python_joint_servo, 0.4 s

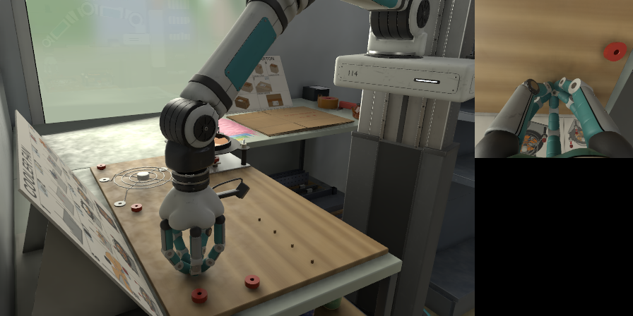R joints 0 72 61 0 47 -23, 732 -5 850, 0 0 -100, 92 39 0, 11, tips 0 -13 147, 13 -4 147, 9 12 146, -8 11 147, -11 -4 146. Torso joints 809. Base. Camera 1072 445 1243, -66 -67 -33, -71 70 1
arm.servo_j([0.007, 1.249, 1.072, -0.003, 0.820, -0.401])
arm.gripper.move(0.011)
arm.move_thumb(0.000, -0.013, 0.147)
arm.move_index(0.013, -0.004, 0.147)
arm.move_middle(0.009, 0.012, 0.146)
arm.move_ring(-0.008, 0.011, 0.147)
arm.move_little(-0.011, -0.004, 0.146)
torso.move(0.809)
base.move(0.000, 0.000, 0.000)

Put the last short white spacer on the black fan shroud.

arm.servo_j([0.093, 1.088, 1.359, -0.004, 0.694, -0.486])
arm.gripper.move(0.000)
arm.move_thumb(0.000, -0.004, 0.142)
arm.move_index(0.003, -0.001, 0.141)
arm.move_middle(0.004, 0.003, 0.140)
arm.move_ring(-0.001, 0.001, 0.140)
arm.move_little(-0.004, -0.001, 0.141)
